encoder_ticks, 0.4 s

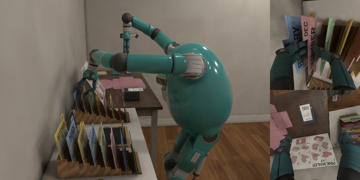R joints 107 95 -58 109 116 -110 -45, 386 -343 368, 1 0 -100, 0 100 0, 126, tips 0 -75 146, 12 74 147, -12 74 147. L joints 105 26 -75 66 -104 84 -109, 612 -11 166, 29 4 -96, -95 -13 -29, 16, tips 0 2 141, 12 -31 147, -12 -31 147. Torso joints 451. Base. Camera 285 1313 576, 2 -96 -28, -100 -3 1
3260,3130,1389,3289,3363,798,1537,126,0,-75,146,12,74,147,-12,74,147,3248,2346,1198,2801,864,3001,804,16,0,2,141,12,-31,147,-12,-31,147,451,0,0,2048

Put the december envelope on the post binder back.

3260,3130,1389,3289,3363,798,1537,126,0,-75,146,12,74,147,-12,74,147,3248,2346,1198,2802,864,3001,804,0,0,-2,139,12,-12,147,-12,-12,147,451,0,0,2048
